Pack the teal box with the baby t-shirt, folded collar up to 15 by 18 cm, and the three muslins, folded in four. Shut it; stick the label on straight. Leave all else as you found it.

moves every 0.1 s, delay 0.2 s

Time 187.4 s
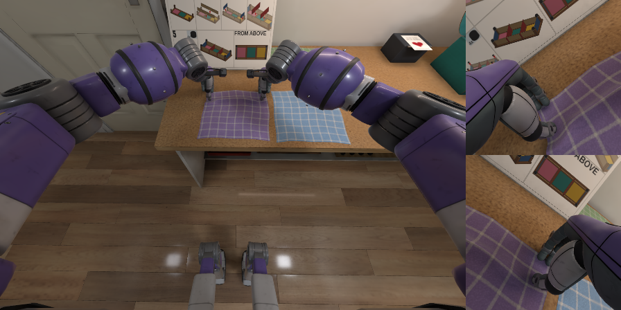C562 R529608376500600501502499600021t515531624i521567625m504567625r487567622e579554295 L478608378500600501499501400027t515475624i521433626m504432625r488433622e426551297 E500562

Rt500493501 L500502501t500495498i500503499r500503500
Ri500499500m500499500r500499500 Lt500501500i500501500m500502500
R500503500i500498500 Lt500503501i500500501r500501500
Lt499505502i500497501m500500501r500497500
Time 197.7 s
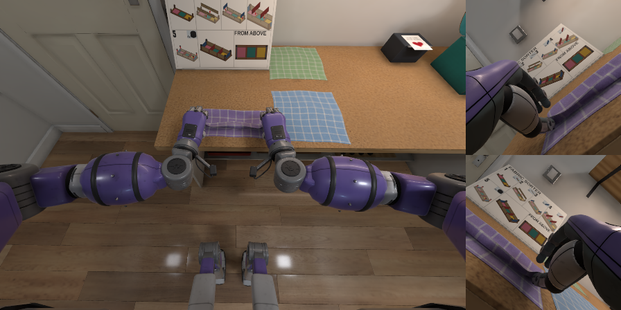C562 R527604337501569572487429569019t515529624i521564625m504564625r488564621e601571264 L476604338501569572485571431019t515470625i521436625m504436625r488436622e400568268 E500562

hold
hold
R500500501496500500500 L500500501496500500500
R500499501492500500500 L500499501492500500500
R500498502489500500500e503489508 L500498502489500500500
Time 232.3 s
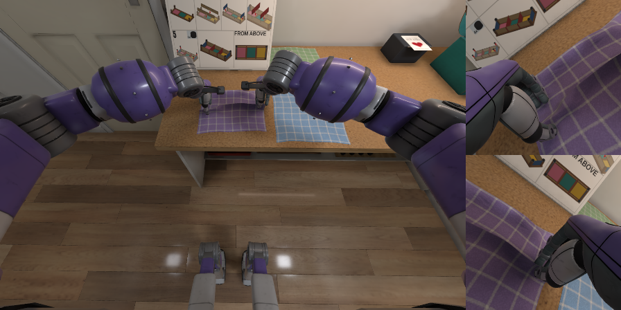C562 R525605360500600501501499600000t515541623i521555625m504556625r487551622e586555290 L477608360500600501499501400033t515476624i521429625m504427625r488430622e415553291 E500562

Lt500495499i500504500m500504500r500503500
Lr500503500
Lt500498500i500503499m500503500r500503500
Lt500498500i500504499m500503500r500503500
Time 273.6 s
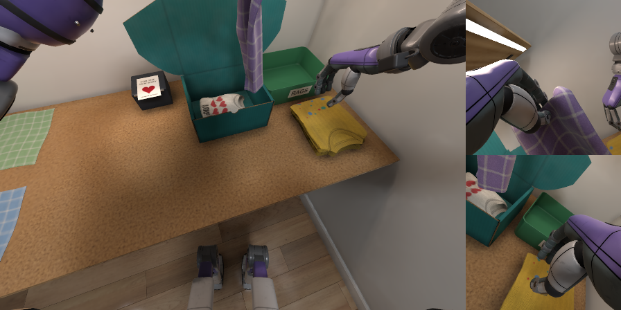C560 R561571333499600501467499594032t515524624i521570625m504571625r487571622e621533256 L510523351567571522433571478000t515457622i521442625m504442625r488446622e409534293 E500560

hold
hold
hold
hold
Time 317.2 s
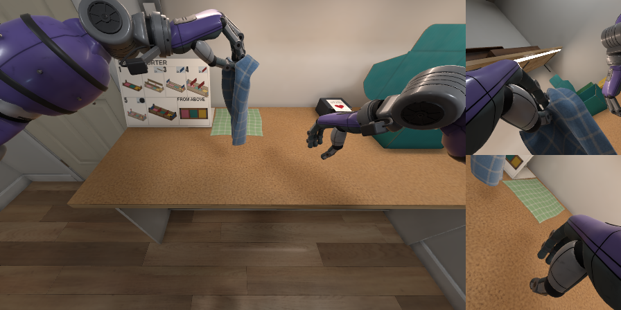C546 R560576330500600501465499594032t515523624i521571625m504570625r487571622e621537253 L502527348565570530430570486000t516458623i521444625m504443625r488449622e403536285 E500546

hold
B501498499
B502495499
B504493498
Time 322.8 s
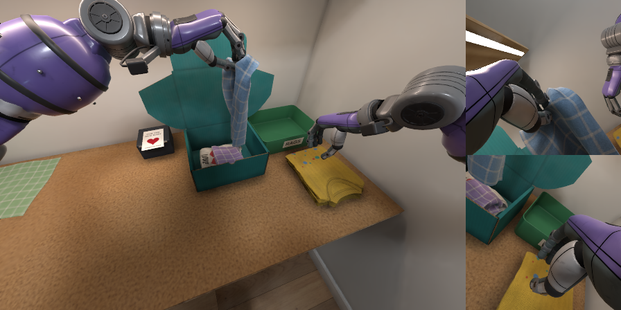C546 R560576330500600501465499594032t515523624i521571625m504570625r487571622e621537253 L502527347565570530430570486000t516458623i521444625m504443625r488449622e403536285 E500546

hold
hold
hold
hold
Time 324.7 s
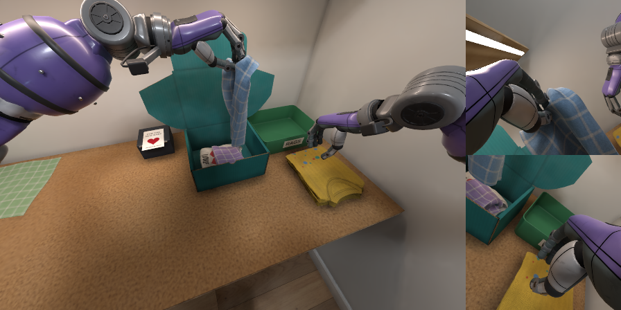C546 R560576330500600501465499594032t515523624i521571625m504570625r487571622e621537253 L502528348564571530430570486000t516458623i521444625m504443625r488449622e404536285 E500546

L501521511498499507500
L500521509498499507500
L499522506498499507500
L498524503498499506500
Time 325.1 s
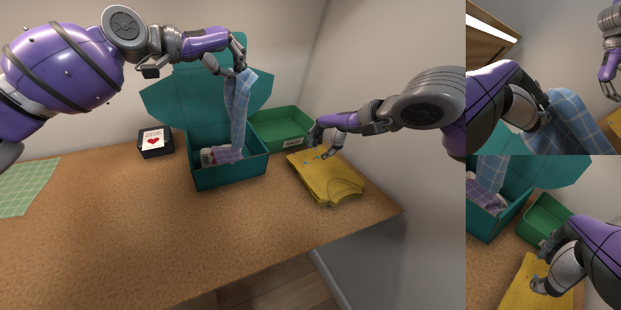C546 R560576330500600501465499594032t515523624i521571625m504570625r487571622e621537253 L503535353558576528424563484000t516458623i521444625m504443625r488449622e407536288 E500546

L496523502498499506500e499500499
L494522501498499506500e498499499
L491520499499499505500e495499497
L487520496499500505500
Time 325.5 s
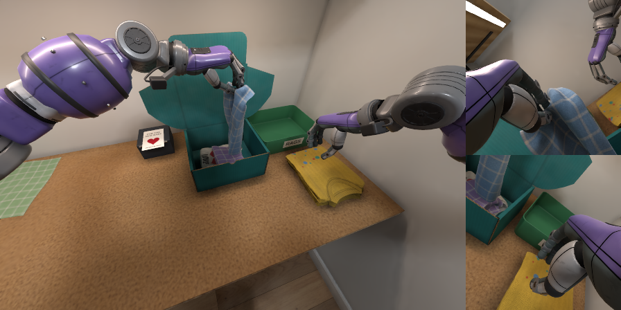C546 R560576330500600501465499594032t515523624i521571625m504570625r487571622e621537253 L502546355550582527419556481000t516458623i521444625m504443625r488449622e408537288 E500546

L484517495498500505500
L483518494498500505500
L483517494499499504500
L483516494499499504500
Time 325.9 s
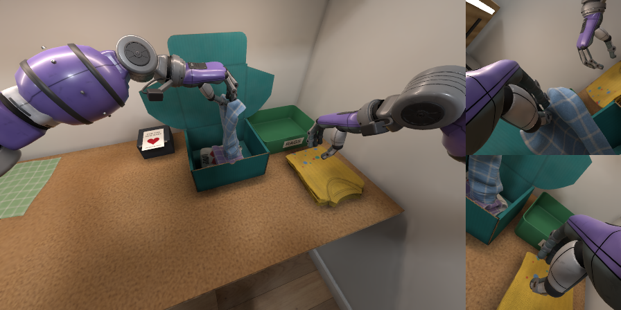C546 R560576330500600501465499594032t515523624i521571625m504570625r487571622e621537253 L497554354544586525415549479000t516458623i521444625m504443625r488449622e405537286 E500546

L483516494498500504500
L483516495498500504500
L482516495499499504500
L482515494499499505500
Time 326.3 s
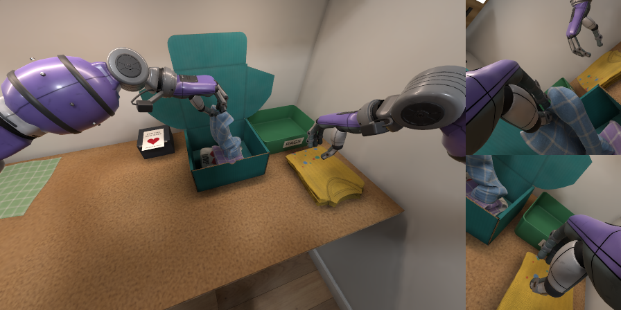C546 R560576330500600501465499594032t515523624i521571625m504570625r487571622e621537253 L489561351538589524413543478000t516458623i521444625m504443625r488449622e401539282 E500546

L482514494498500504500
L482515494498500504500
L481515494498500504500e491497491
L481514494499499505500e491497491
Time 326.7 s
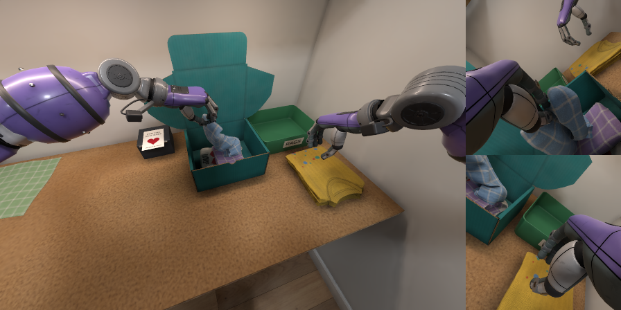C546 R560576330500600501465499594032t515523624i521571625m504570625r487571622e621537253 L481567349533592522410538476000t516458623i521444625m504443625r488449622e397540278 E500546

L481512494499499505500e491499490
L482513494499500504500e492501490
L486510496499500503500
L489508497499500502500
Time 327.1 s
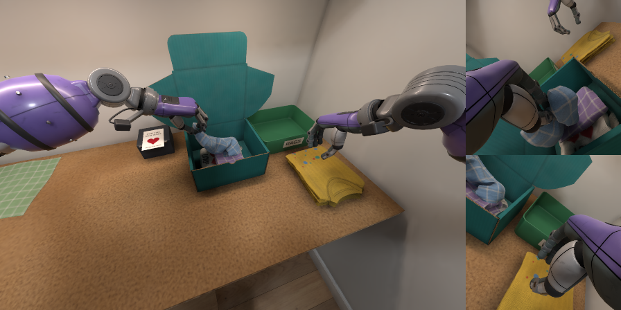C546 R560576330500600501465499594032t515523624i521571625m504570625r487571622e621537253 L473573346526594521408531475000t516458623i521444625m504443625r488449622e393540274 E500546

L495503498499500501500
hold
hold
hold
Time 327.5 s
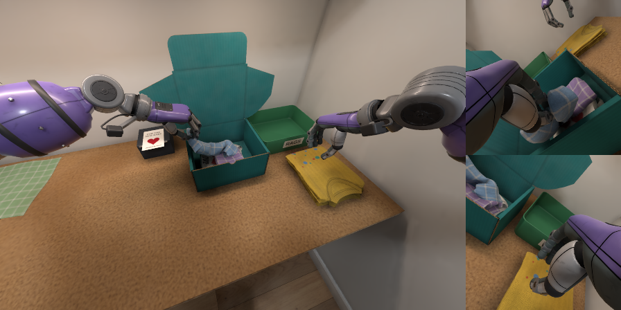C546 R560576330500600501465499594032t515523624i521571625m504570625r487571622e621537253 L468577345523595520407528474000t516458623i521444625m504443625r488449622e391540272 E500546

hold
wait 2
L505494502
L510487504500500499500
L515480505499500497500
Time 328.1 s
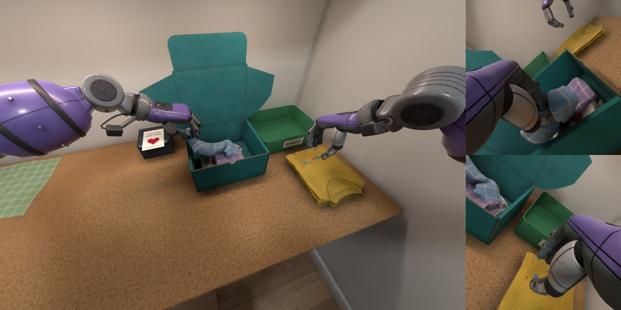C546 R560576330500600501465499594032t515523624i521571625m504570625r487571622e621537253 L468577345523595519407528474000t516458623i521444625m504443625r488449622e391540272 E500546

L518477506498500496500
L520474506499500496500
L521474506499500496500
L520475506499500496500e512489514
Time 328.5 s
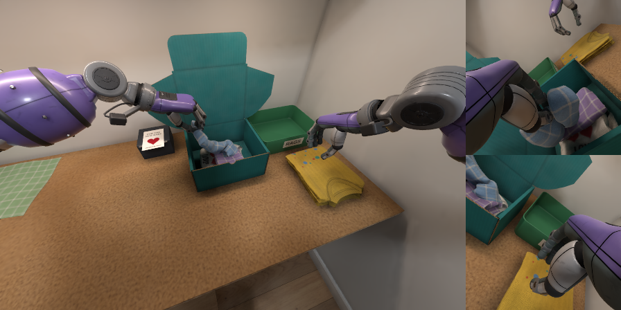C546 R560576330500600501465499594032t515523624i521571625m504570625r487571622e621537253 L474570346527595518408531474000t516458623i521444625m504443625r488449622e394538276 E500546

L520475506499501497500
L521476506499500497500
L522476506499500496500
L522476506499500496500
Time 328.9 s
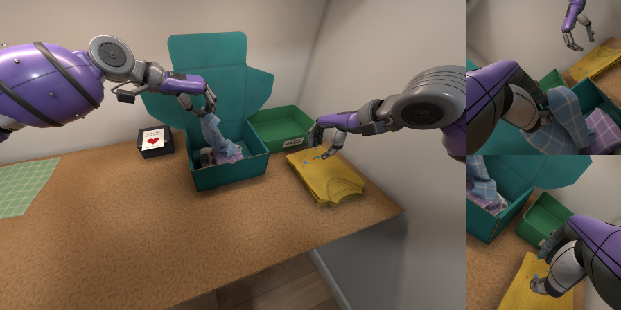C546 R560576330500600501465499594032t515523624i521571625m504570625r487571622e621537253 L483558349532593516410535474000t516458623i521444625m504443625r488449622e399534281 E500546

L521475506499500496500
L521476506499500496500
L521476506500500496500
L521475506500500495500
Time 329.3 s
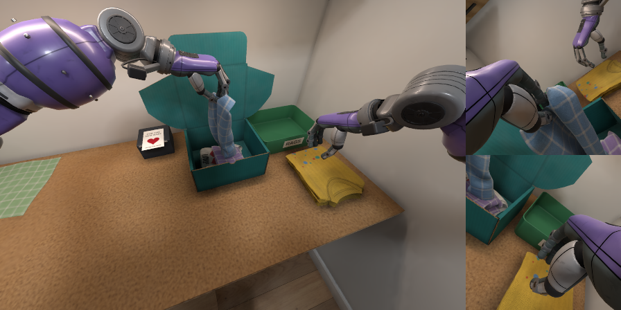C546 R560575330500600501465499594032t515523624i521571625m504570625r487571622e621537253 L492548351537592515412539473000t516458623i521444625m504443625r488449622e405531287 E500546

L520476506500500495500e514491508
L516481504500500496500e511491506
L511487503501500497500
L505494502
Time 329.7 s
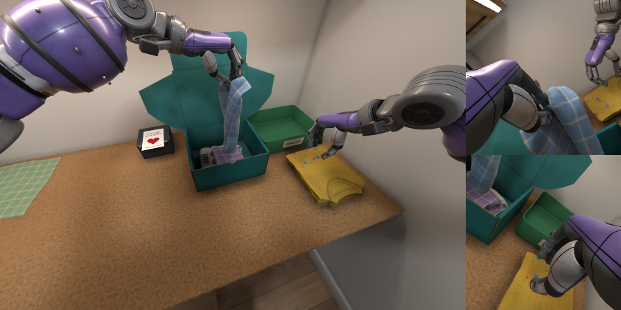C546 R560576330500600501465499594032t515523624i521571625m504570625r487571622e621537253 L501538354542589514415545473000t516458623i521444625m504443625r488449622e412528291 E500546

hold
hold
hold
hold
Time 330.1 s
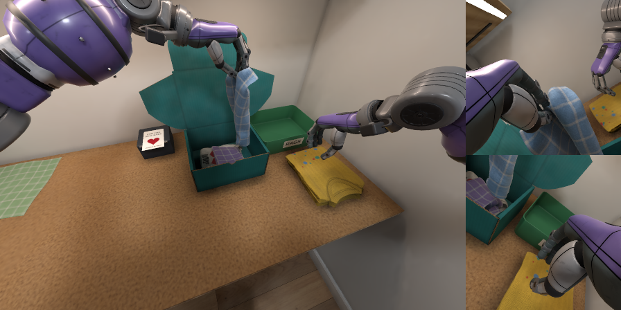C546 R560576330500600501465499594032t515523624i521571625m504570625r487571622e621537253 L504534355545588515416547474000t516458623i521444625m504443625r488449622e414527292 E500546

hold
hold
hold
hold
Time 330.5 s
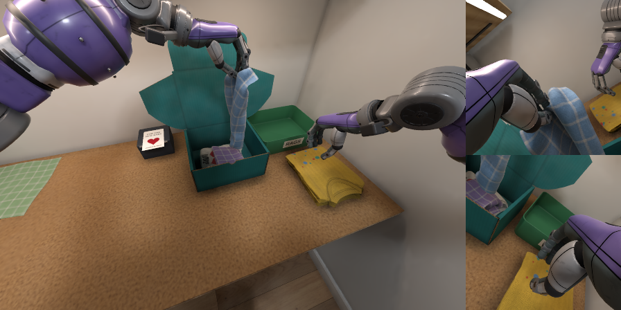C546 R560576330500600501465499594032t515523624i521571625m504570625r487571622e621537253 L504534355545588515416547474000t516458623i521444625m504443625r488449622e414527292 E500546

L493500498499500500500
L484501496
L476502494
L472503492500500501500
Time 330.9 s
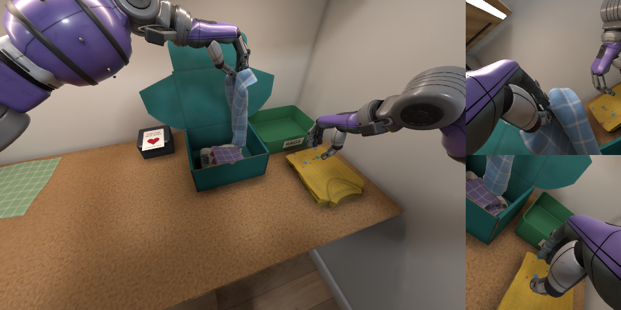C546 R560576330500600501465499594032t515523624i521571625m504570625r487571622e621537253 L503535354545588514416547473000t516458623i521444625m504443625r488449622e413527292 E500546

L471504491
L472505492e480502485
L472507492499500501500
L472509492499500502500
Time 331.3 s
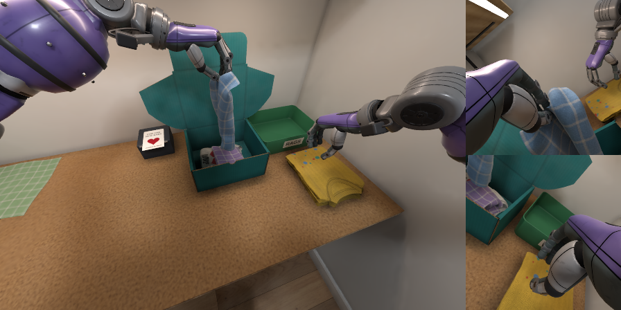C546 R560576330500600501465499594032t515523624i521571625m504570625r487571622e621537253 L493536351544589514415546473000t516458623i521444625m504443625r488449622e406529287 E500546

L473512492499500502500
L476514493499500502500
L480513494
L487511496
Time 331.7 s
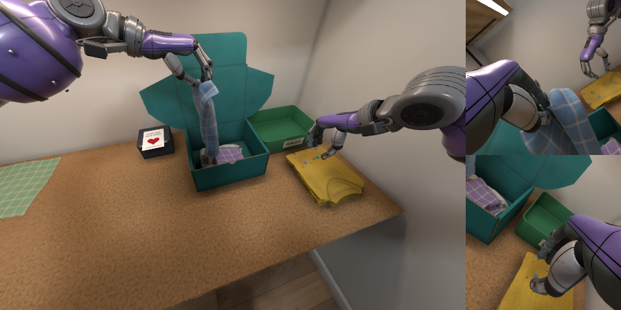C546 R560576330500600501465499594032t515523624i521571625m504570625r487571622e621537253 L481539348542590514415545473000t516458623i521444625m504443625r488449622e398531281 E500546

L494511498500501501500
L500514501
L505515502
L509514503
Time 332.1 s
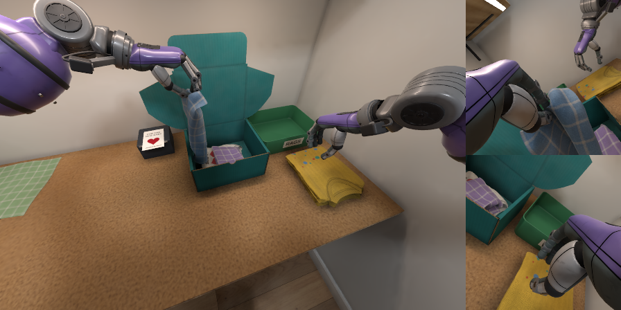C546 R560576330500600501465499594032t515523624i521571625m504570625r487571622e621537253 L475545346541590513414543473000t516458623i521444625m504443625r488449622e395533277 E500546

L515511505e506500506
L520509507
L523507507
L523508507499499501500
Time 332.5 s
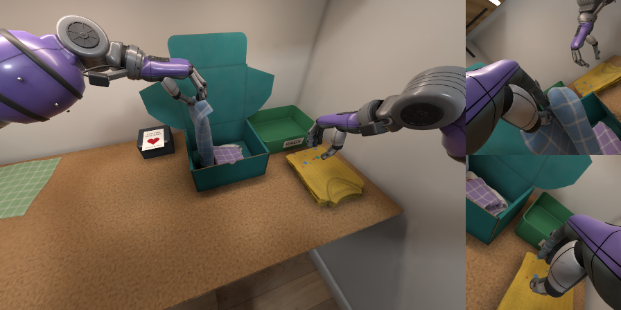C546 R560576330500600501465499594032t515523624i521571625m504570625r487571622e621537253 L478550347541590513414543473000t516458623i521444625m504443625r488449622e397535279 E500546

L521510506
L520511506500500502500
L519513506500500502500
L518512506500500502500
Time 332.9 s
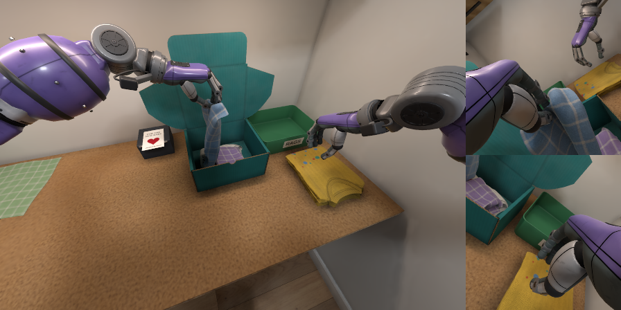C546 R560576330500600501465499594032t515523624i521571625m504570625r487571622e621537253 L488554350540591512413542472000t516458623i521444625m504443625r488449622e402535284 E500546

L518513506499500502500
L518513506499500502500
L519513505500500502500
L518513505e514501509
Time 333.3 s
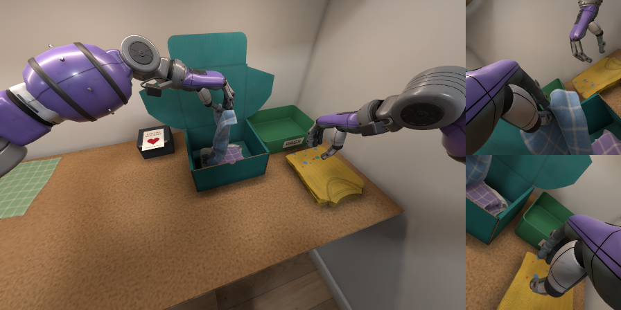C546 R560576330500600501465499594032t515523624i521571625m504570625r487571622e621537253 L495559353537592511412539472000t516458623i521444625m504443625r488449622e408537288 E500546

L518513505500500501500e514501508
L518514506499500501500e515502508
L517515506499500502500
L516515506
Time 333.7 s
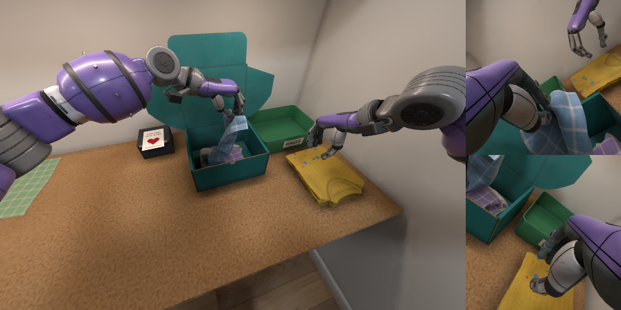C546 R560576330500600501465499594032t515523624i521571625m504570625r487571622e621537253 L503565355535593511411537472000t516458623i521444625m504443625r488449622e414538292 E500546

L516515505500500502500
L514517504
L514518504500500502500
L512519504500499502500
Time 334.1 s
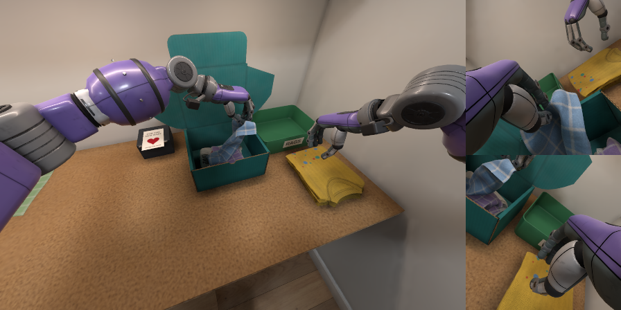C546 R560575330500600501465499594032t515523624i521571625m504570625r487571622e621537253 L510571358532594510410534472000t516458623i521444625m504443625r488449622e421539295 E500546

L510515503
L506510502500500501500
L503505501
hold
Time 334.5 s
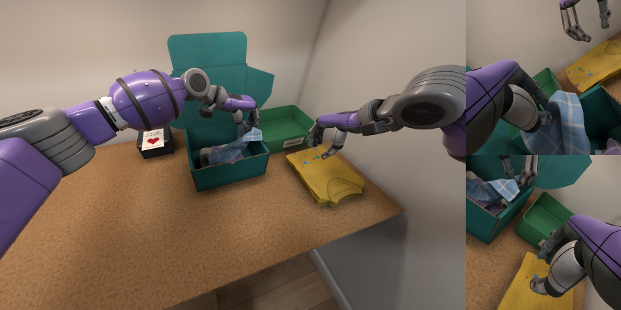C546 R560576330500600501465499594032t515523624i521571625m504570625r487571622e621537253 L515579359530595510410532471000t516458623i521444625m504443625r488449622e427542297 E500546

hold
hold
L496491499
L493481498
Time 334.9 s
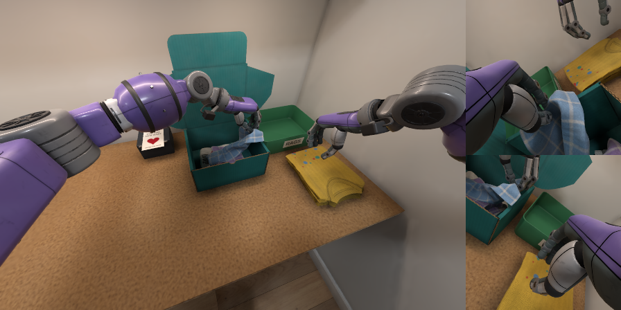C546 R560576330500600501465499594032t515523624i521571625m504570625r487571622e621537253 L516580359530595510409531472000t516458623i521444625m504443625r488449622e428543297 E500546

L489472497e489484498
L487468495e487482497
L485466494500500499500e484482495
L484467494500500498500
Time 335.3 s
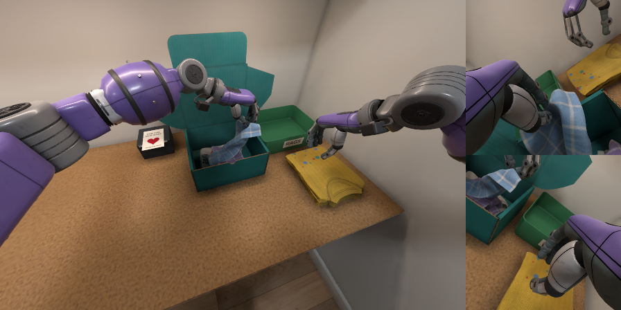C546 R560576330500600501465499594032t515523624i521571625m504570625r487571622e621537253 L513572358530595510409531472000t516458623i521444625m504443625r488449622e425539297 E500546

L482467493501499496500
L481467492502499494500
L480468491502499493500
L479469491502499493500
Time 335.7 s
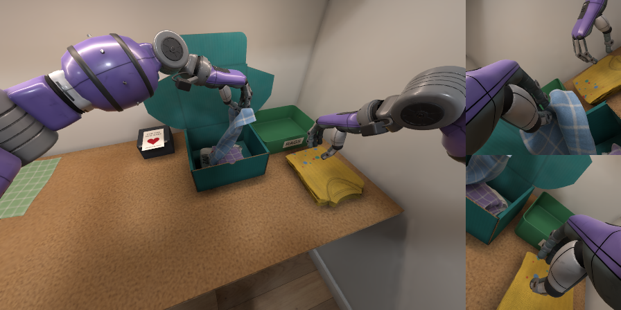C546 R560576330500600501465499594032t515523624i521571625m504570625r487571622e621537253 L506557356533594511411535471000t516458623i521444625m504443625r488449622e418533294 E500546

L479471491502499493500e477495485
L478471490502499493500
L478472488502500493500
L478472486502500493500
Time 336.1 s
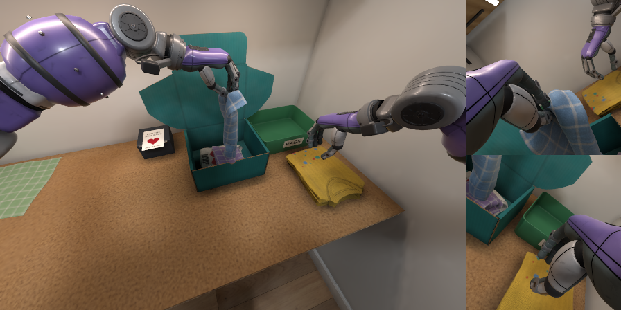C546 R560576330500600501465499594032t515523624i521571625m504570625r487571622e621537253 L497544352543589515416545471000t516458623i521444625m504443625r488449622e408531289 E500546

L480475483502501493500
L481477480501502494500
L485482481501503496500
L490488486501502497500
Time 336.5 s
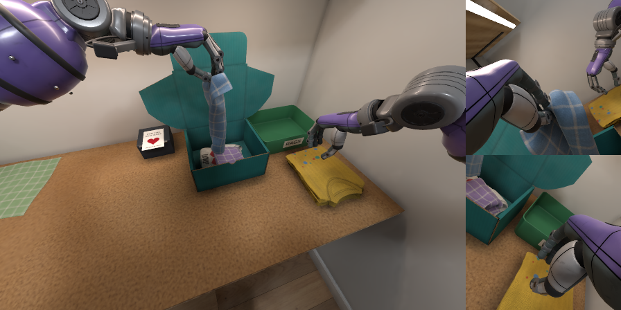C546 R560576330500600501465499594032t515523624i521571625m504570625r487571622e621537253 L489533345551584518421555473000t516458623i521444625m504443625r488449622e399531282 E500546

L495494493
hold
hold
hold
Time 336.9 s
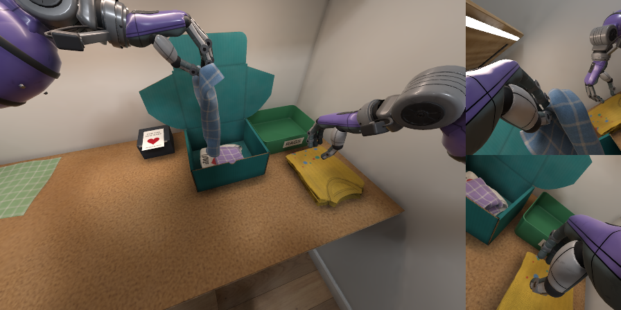C546 R560576330500600501465499594032t515523624i521571625m504570625r487571622e621537253 L485528340555582518422558475000t516458623i521444625m504443625r488449622e395531277 E500546

hold
B498502502
B495506504
B492511508
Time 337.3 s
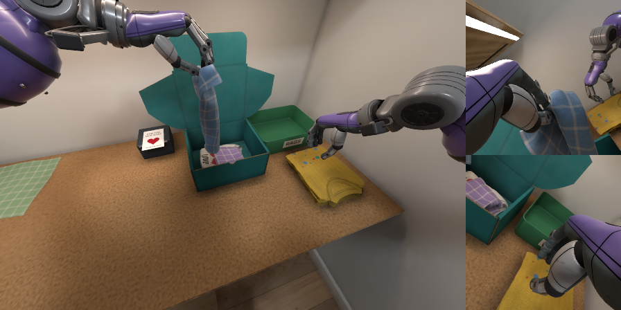C546 R560576330500600501465499594032t515523624i521571625m504570625r487571622e621537253 L485528340555582518422558475000t516458623i521444625m504443625r488449622e395531277 E500546

B489516511
B485521515
B481525518
B478529521
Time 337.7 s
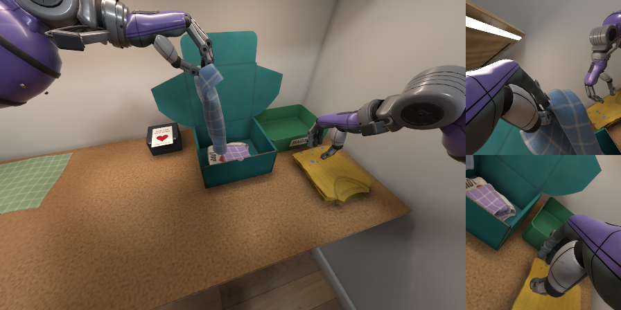C546 R560576330500600501465499594032t515523624i521571625m504570625r487571622e622537253 L485528340555582518422557475000t516458623i521444625m504443625r488449622e396531278 E500546

B477531522
B475534524
B474535525
B472537527
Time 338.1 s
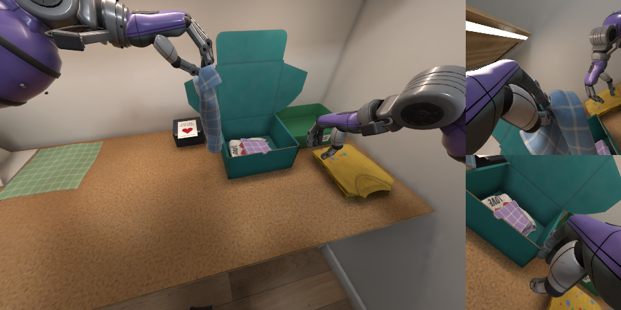C546 R560576330500600501465499594032t515523624i521571625m504570625r487571622e624537253 L485528340555582518422558475000t516458623i521444625m504443625r488449622e397531279 E500546

B471537527
B471538528
B472537526
B473536526
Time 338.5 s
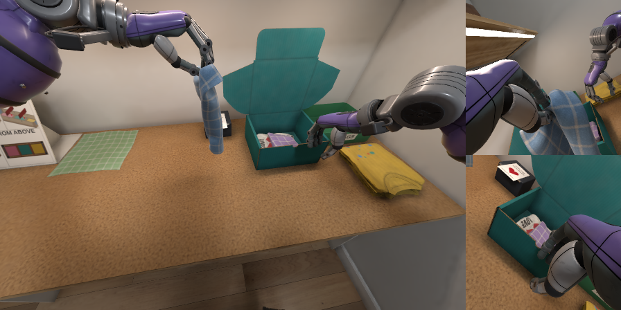C546 R560576330500600501465499594032t515523624i521571625m504570625r487571622e624537253 L485528340555582518422558475000t516458623i521444625m504443625r488449622e398531280 E500546

B475534525
B476532523
B478529521
B481525518
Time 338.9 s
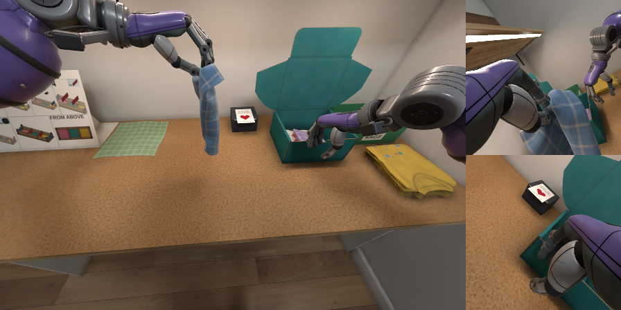C546 R560576330500600501465499594032t515523624i521571625m504570625r487571622e624537253 L485528340555582518422558475000t516458623i521444625m504443625r488449622e397531279 E500546

B485521515
B488516512
B491512509
B494508506
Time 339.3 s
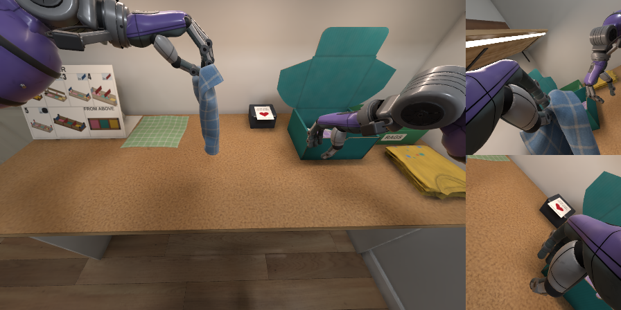C546 R560576330500600501465499594032t515523624i521571625m504570625r487571622e623537253 L485528340555582518422558475000t516458623i521444625m504443625r488449622e396531278 E500546

hold
hold
hold
hold
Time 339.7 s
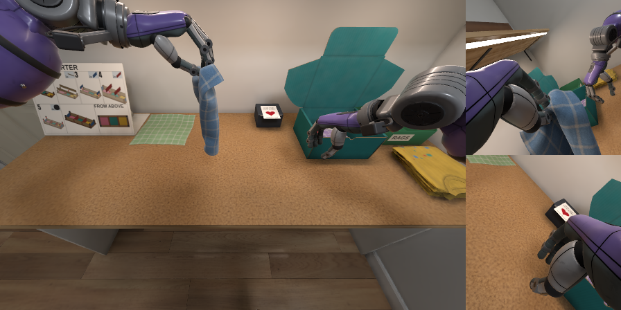C546 R560576330500600501465499594032t515523624i521571625m504570625r487571622e622537253 L485528340555582518422558475000t516458623i521444625m504443625r488449622e395531277 E500546

hold
hold
hold
hold
